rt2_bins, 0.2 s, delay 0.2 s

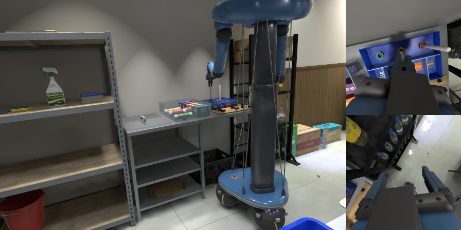R 434 -419 1054, 37 -21 -91, -50 -87 0, 94. L 688 179 1026, 31 -2 -95, -6 -100 0, 13. Base. Camera -1512 728 1234, 97 -5 -22, -7 -99 -7

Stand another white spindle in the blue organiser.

0 128 128 128 128 128 128 0 128 128 128 128 128 128 255 128 128 128
